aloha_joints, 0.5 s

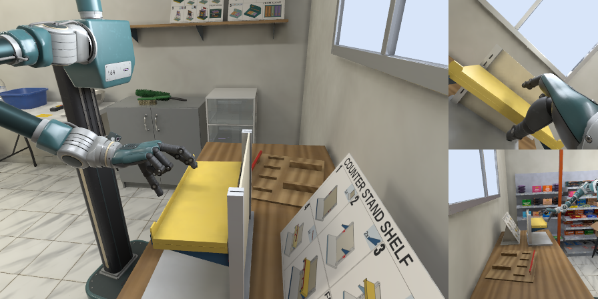R joints 74 88 -114 114 -72 -28 146, 509 -314 235, 64 15 -75, 71 25 66, 96, tips 15 -11 123, 23 101 126, 7 106 125, -10 40 66, -21 39 60. Torso joints 824. Base. Camera 820 -787 541, -34 85 -40, 93 35 -3
[1.295, 1.532, -1.995, 1.997, -1.264, -0.494, 2.549, 1.00, 0.015, -0.011, 0.123, 0.023, 0.101, 0.126, 0.007, 0.106, 0.125, -0.010, 0.040, 0.066, -0.021, 0.039, 0.060, 0.824, 0.000, 0.000, 0.000]

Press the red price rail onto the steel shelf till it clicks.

[1.345, 1.466, -2.096, 2.197, -0.916, -0.635, 2.207, 0.57, 0.015, 0.015, 0.125, 0.024, 0.082, 0.125, 0.007, 0.081, 0.125, -0.010, 0.040, 0.066, -0.021, 0.039, 0.060, 0.825, 0.000, 0.000, 0.000]
